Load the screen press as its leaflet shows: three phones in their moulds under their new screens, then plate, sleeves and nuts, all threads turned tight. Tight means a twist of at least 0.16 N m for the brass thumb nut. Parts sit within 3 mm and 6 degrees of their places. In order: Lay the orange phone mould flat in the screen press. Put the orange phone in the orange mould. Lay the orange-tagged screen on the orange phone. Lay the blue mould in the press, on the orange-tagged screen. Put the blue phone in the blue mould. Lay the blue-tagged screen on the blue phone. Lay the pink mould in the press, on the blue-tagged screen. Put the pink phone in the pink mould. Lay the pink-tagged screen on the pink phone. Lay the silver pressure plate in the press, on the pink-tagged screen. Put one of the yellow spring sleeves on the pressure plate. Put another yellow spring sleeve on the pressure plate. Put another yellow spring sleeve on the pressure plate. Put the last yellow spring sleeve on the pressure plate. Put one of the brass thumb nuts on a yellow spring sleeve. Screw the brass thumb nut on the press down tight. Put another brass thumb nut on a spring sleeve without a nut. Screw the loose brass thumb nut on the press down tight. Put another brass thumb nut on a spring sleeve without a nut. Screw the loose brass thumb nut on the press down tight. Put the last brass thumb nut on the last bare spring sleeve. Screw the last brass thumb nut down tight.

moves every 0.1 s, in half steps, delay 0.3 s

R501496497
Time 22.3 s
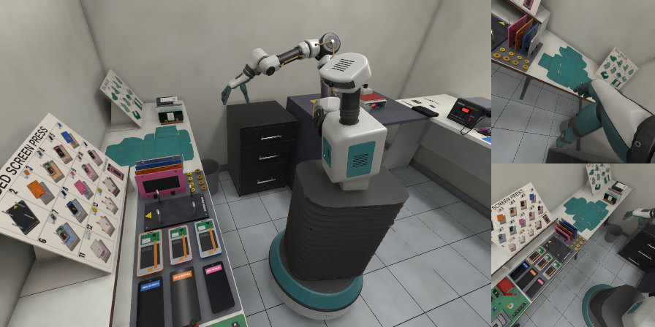C536 R491609524500600500400500492096t515488623i521606624m504606625r487607622l472604602e594548543

hold
Ri501500500r500489501l500498501
Ri502500500m501500500r500458494l502476507
Rm502500500r502436467l506446496
Rm502500500r503449447l507439468
Ri501500500r502476456l504462454
Rl502488463
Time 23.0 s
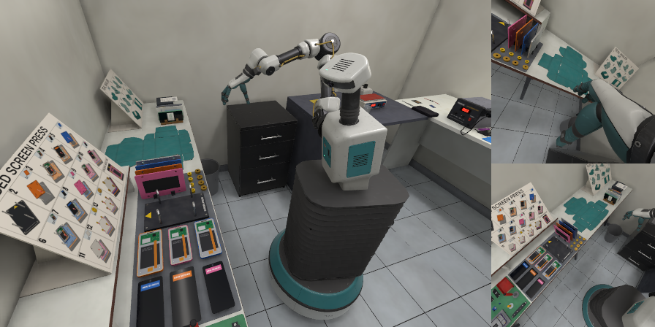C536 R491609524500600500400500492096t515488623i522605624m504606625r487578620l473590608e594548543

Rl500500483
Rr500501495l501500494
R504492498r500500498
R504484498r500500498e503494505
R505474497501500502500r500500498e503482505
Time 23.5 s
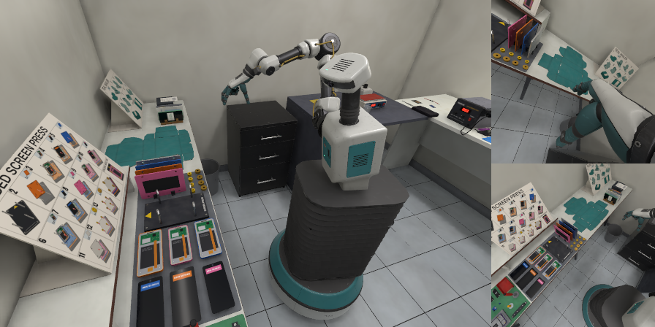C536 R491609524500600500400500492096t515488623i524605624m506606625r490539570l478539561e594548543

R505464497r500500498e502466504
R505458496e499456498
R503450497e498446492
R501442497e500438485
R501438497e501436482
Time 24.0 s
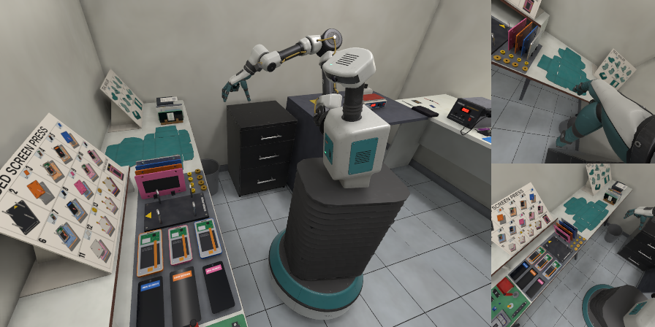C536 R492604524500600500400500492096t515488623i524605624m506606625r490540566l479539559e595544542

R501444497e499442489
R501450497e498448496
R501450497e498448496
R501448497e498448496
R504444498501500502500e504450498
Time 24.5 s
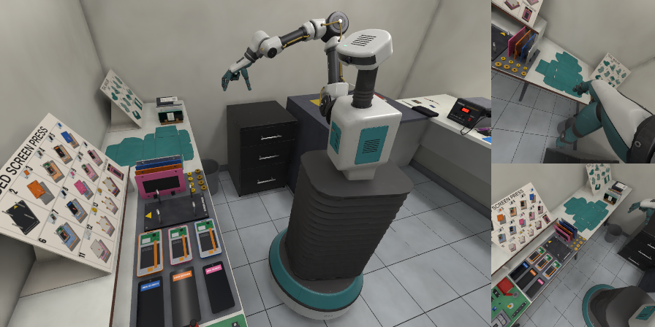C536 R492590524499600500400499492096t515488623i524605624m506606625r490540566l479539559e596528537

R508444498499500503500e509456505
R510440498500500504500e515458509
R513434499500500504500e519456509
R513434499500500504500e519456509
R514432498500500504500e519458509
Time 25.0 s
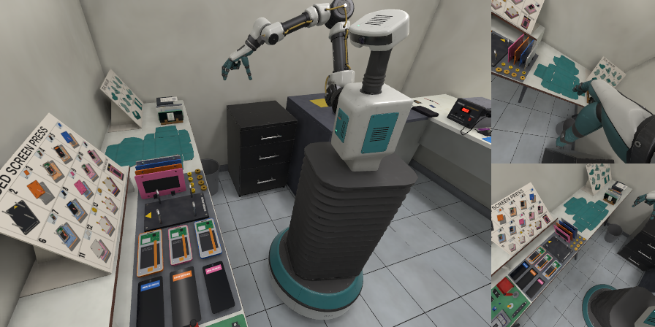C536 R493578524498600500400498492096t515488623i524605624m506606625r490540566l479539559e596515535

R512436497500500504500e519458509
R510438498e515458509
R510440498499500503500e513456509
R510436498500500504500e515456509
R510436498e515458509
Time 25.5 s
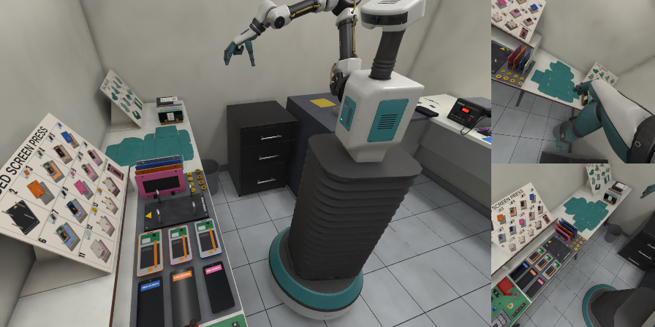C536 R496562524495600499400494492096t515488623i524605624m506606625r490540566l479539559e601503535

R508438498e512456508
R507438497501500502500e510454508
R505436497499500503500e510454508
R505440496e510456508
R505440497501500502500e509456509
